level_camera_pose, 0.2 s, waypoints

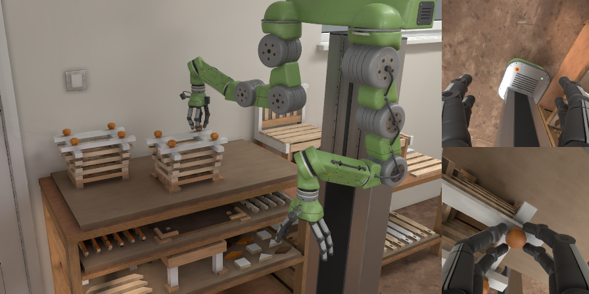R -93 545 1856, 0 100 0, 46 0 89, 22, tips 18 -19 146, 18 19 146, -18 19 146, -18 -19 147. L 242 681 1115, 0 100 0, -77 0 63, 126, tips 18 74 147, 18 -74 147, -18 -74 147, -18 74 147. Base. Camera 770, 0 33 95, 100 -1 0
R477636714500600500546500589022t500500500i500500500m500500500r500500500 L561670529500600500423500563126t500500500i500500500m500500500r500500500 B500500500

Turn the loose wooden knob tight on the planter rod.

R477636714500600500546500589014t500504500i500495500m500496500r500505500
